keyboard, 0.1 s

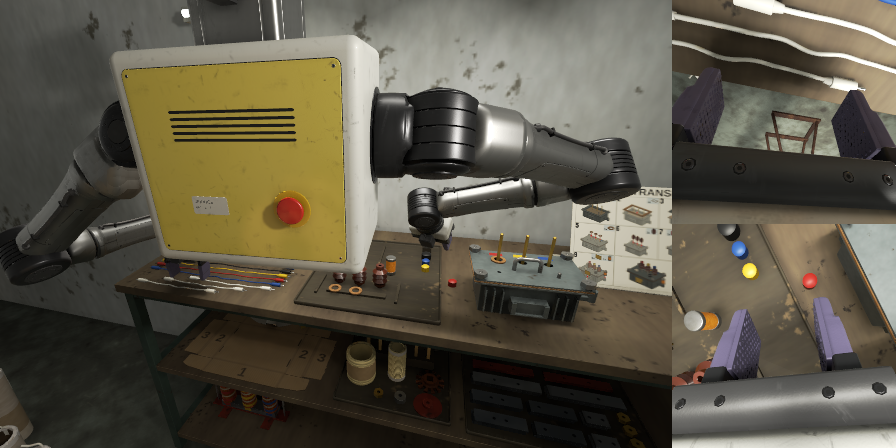R 258 401 825, 39 74 55, 82 -1 -57, 47. L -463 513 887, 0 100 0, 98 0 -22, 94. Base. Camera 573, -1 38 92, 100 4 0

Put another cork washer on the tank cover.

R> a21 f8 w1 q1
